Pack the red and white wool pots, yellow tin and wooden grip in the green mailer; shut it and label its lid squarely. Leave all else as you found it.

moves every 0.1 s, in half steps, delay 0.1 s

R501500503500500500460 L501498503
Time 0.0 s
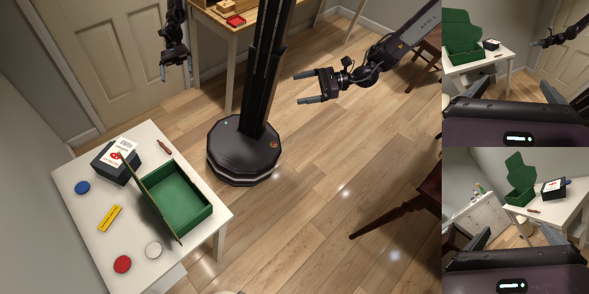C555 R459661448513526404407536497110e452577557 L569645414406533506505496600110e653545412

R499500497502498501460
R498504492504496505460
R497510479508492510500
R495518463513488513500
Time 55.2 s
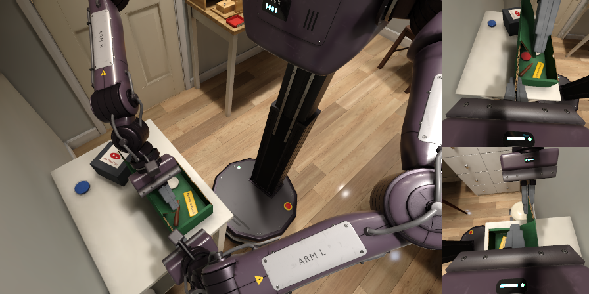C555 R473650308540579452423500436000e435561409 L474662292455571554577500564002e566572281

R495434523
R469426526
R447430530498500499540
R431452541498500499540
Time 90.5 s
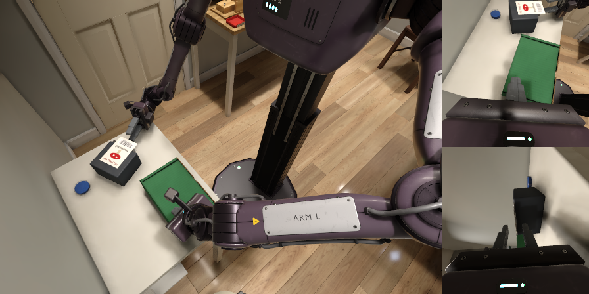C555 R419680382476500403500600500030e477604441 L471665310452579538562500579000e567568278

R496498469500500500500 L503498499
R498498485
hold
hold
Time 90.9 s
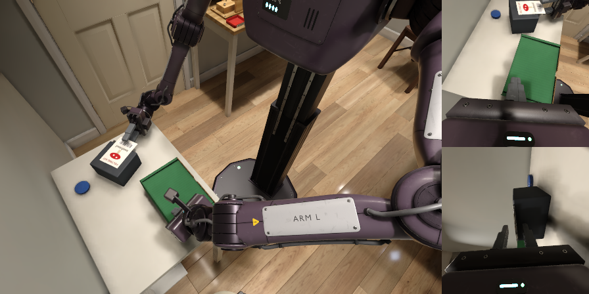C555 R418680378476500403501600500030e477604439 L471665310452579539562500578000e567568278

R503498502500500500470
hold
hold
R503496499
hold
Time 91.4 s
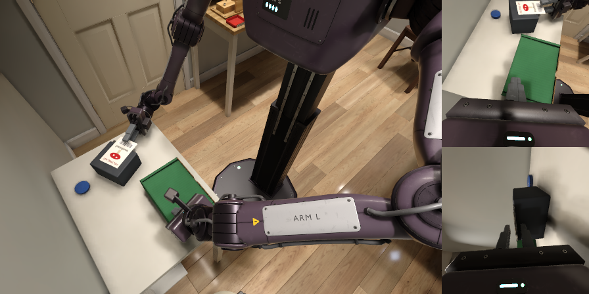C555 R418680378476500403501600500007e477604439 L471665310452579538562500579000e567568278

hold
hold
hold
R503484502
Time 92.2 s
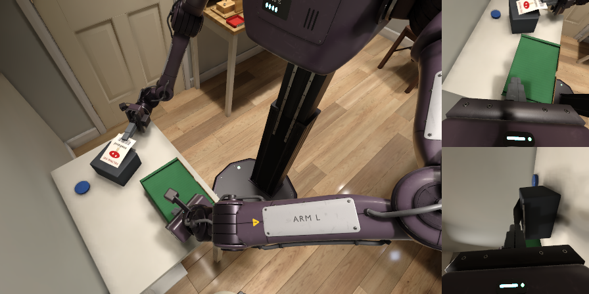C555 R418670378475501403500600501000e473596456 L471665310452579539562500578000e568568278

R575470453502514497500
R585486441504516498500
R585494438504516498500
R585496438503516499500
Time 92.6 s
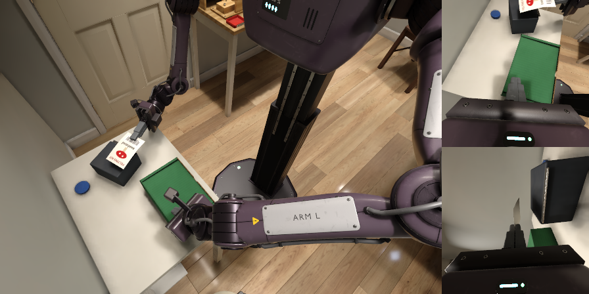C555 R434664367464504407503600503000e474592462 L471665310452579539562500578000e568568278

R585498441504518498500
R585498441502518497500
R584498439502516497500
R585500441504516498500
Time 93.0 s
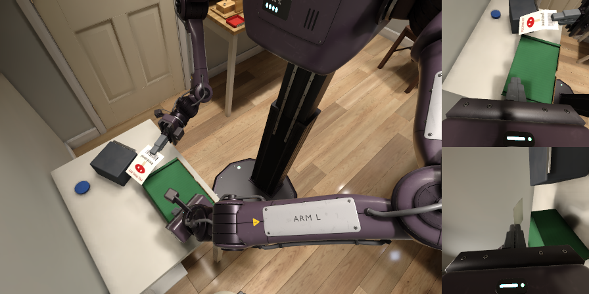C555 R452664354452507413506600505000e484599458 L471665310452579539562500578000e567568278

R585498441504516498500
R579498443504516498500
R569498451504514498500
R553498465504510498500
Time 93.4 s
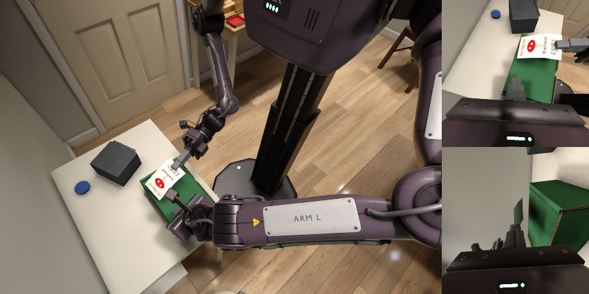C555 R470664340442511419508599507000e498607448 L471665310452579539562500578000e567568278

R532498480501506498500
R514500492
R503500499500502500500
hold
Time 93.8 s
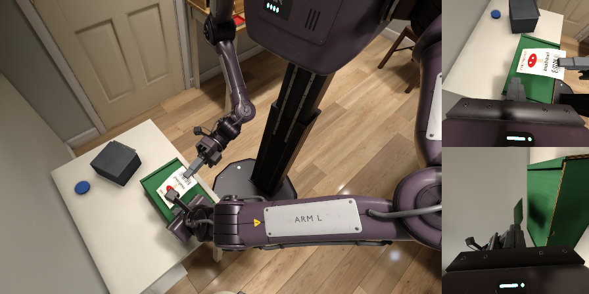C555 R476664336439512422510599508000e502608445 L471665310452579539562500578000e567568278

hold
hold
hold
R501498503
R500500504
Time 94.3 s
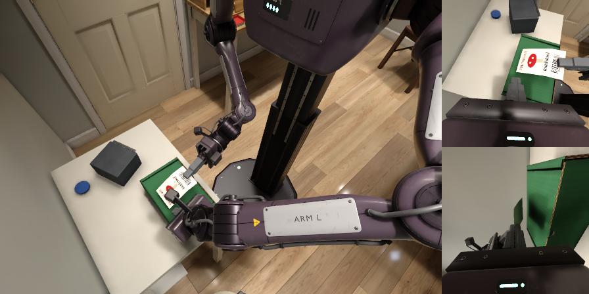C555 R476664336438512422510599508000e502608445 L471665310452579539562500578000e567568278

hold
hold
hold
R498506499 L494502510
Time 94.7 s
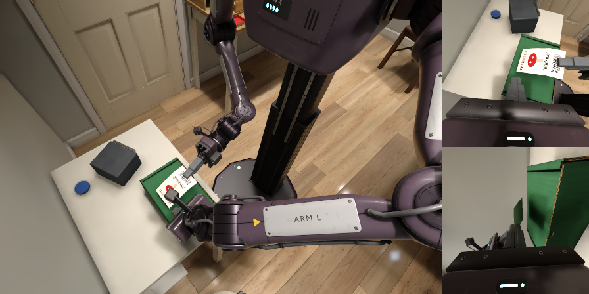C555 R476665336438512422510599508000e502608445 L471665310452579539562500578000e567568278

R497516498 L484506521
R496524500500502500500 L473510535499502502500
R497528501 L464516546
R501526503 L464522548
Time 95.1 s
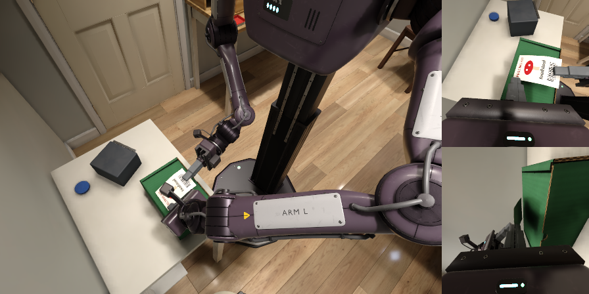C555 R475669336438512423510599508000e504609442 L465668316452578539563500578000e561571282

R504522505 L469524542498500499500
R507518504 L479528529
R505514503 L489530517
R503508502 L496526507
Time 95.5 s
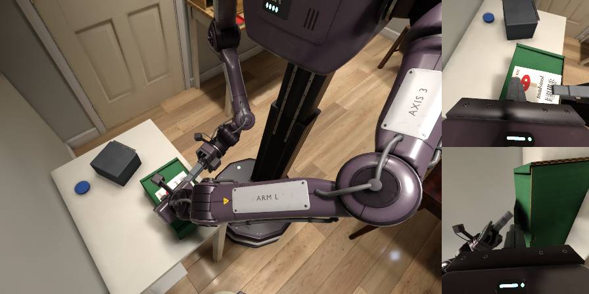C555 R476674337438512423510599508000e506610439 L460675323452579538563500578000e554576288

R502502501500500500512 L501522503
L502512501
hold
hold
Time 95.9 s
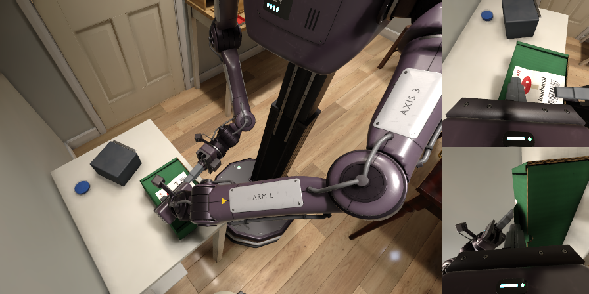C555 R476674336437512423510599508001e507610438 L459677324452579539563500578000e554577289

hold
hold
R502498501
R509498508
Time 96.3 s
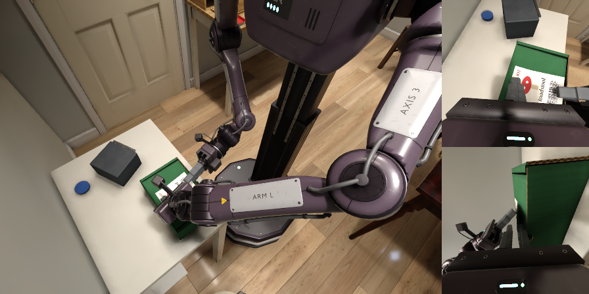C555 R476674337437512423510599508012e507610439 L459677324452579539563500578000e553577289

R520498517
R532498528
R541500533
R541506529
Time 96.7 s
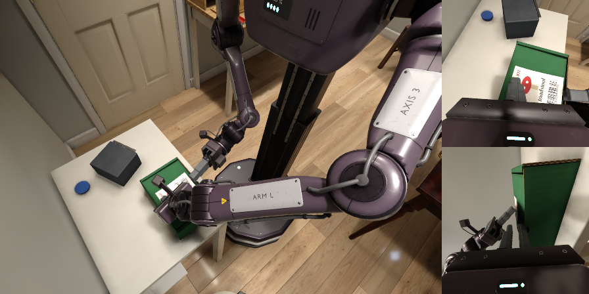C555 R482674342438512423510599508012e510609442 L459677324452579539563500578000e553577289

R536518521
R522532502
R507542485 L504506500
R497532479 L512506508
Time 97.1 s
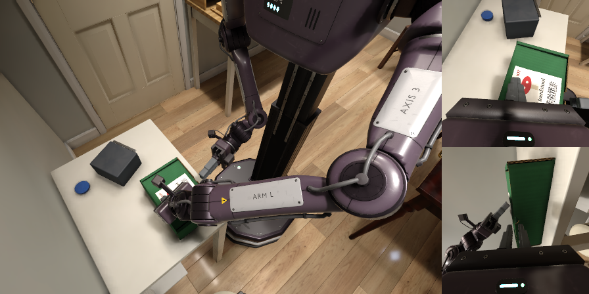C555 R487681343438512423510599508012e516610436 L459677324452579539563501578000e554577289

R492514483 L523506517
R495504492 L538508529
L548508540
R498500499 L551506542
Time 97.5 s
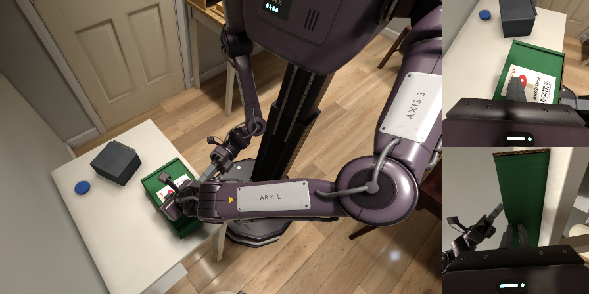C555 R487683340438512423510599508012e517611432 L465677328451578538562502578000e558578287

L551506542
L546506539
L545504538
L539504532501502498500
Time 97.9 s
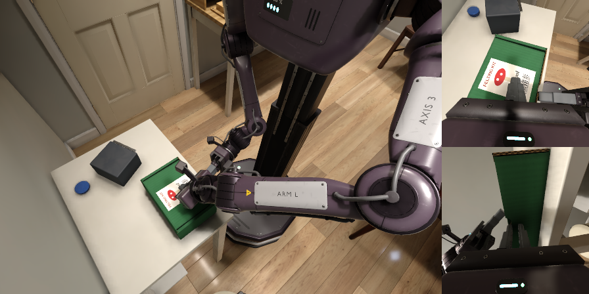C555 R486683340438512423510599508012e516611432 L474677335451579538562501578000e565579285

L531504527
L520504517
hold
hold
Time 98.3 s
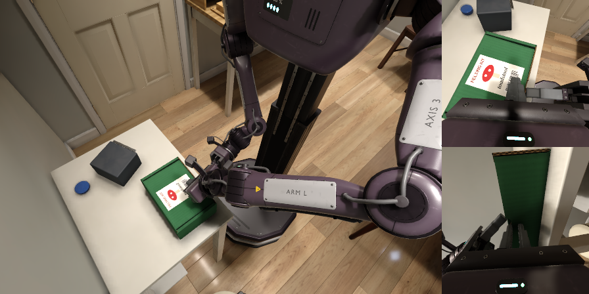C555 R486683340438512423510599508012e516611432 L478677338451578538563501578000e567579285

hold
R501494510 L504490500
R505488522500500500540 L510476495501500498540
R508482543501500498540e483492546 L517454477500500500540
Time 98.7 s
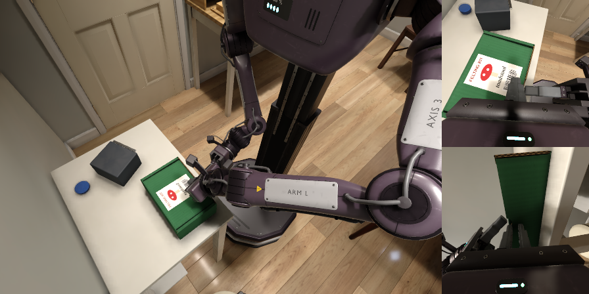C555 R487682342438513423510599508012e516610435 L479675338452579539563500578000e569578283

R507472559502500497540 L533442464500500500540
R500462571503500495540 L547440449500500500540
R490456579503500495540 L555442440500500500540
R483456579503500495540 L550448440500500500540
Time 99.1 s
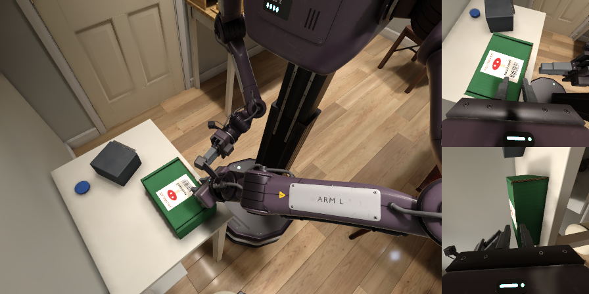C555 R486674357438517423514598511035e508605453 L489662327452579538563501578042e581568275

R478456576506500494540 L545456448500502500538
R478458569506500494531 L531468463
R481464559503500495500 L520480477
R486476544 L510490492
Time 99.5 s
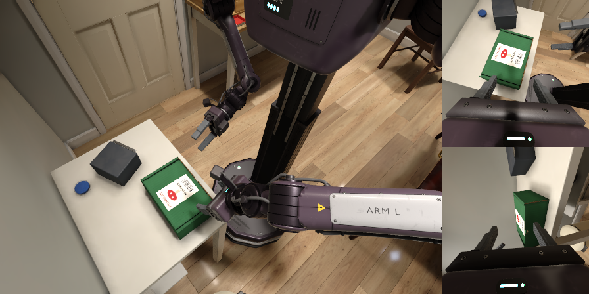C555 R482665372439523424518597515080e499595469 L496655318452579539563501577080e591561273

R493484526501500498500
R498492511
hold
hold
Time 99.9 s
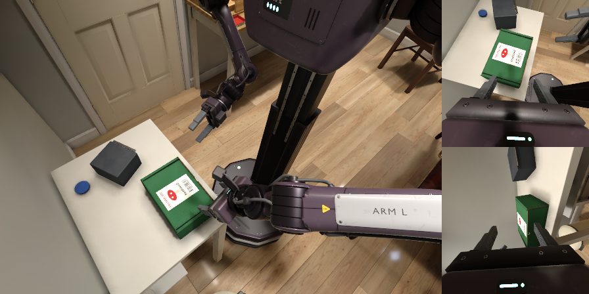C555 R481663376439524424519597516080e497592471 L496655317452579539563500577080e591561272

hold
hold
hold
hold
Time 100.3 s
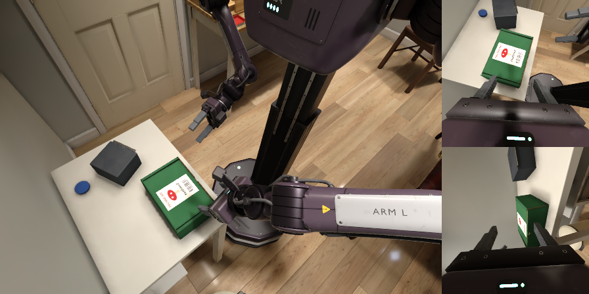C555 R481663376439524424519597516080e497592471 L496655317452579539563501577080e591561272

hold
hold
hold
hold
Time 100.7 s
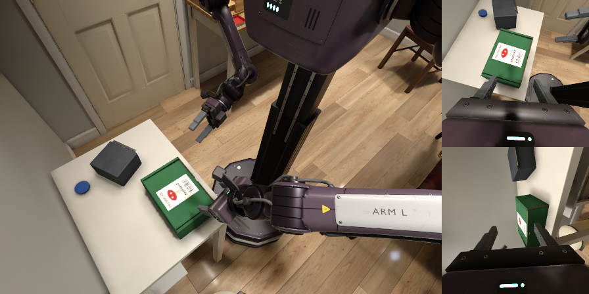C555 R481663375439524424519597516080e497592471 L496655317452579539563500577080e591561272

done
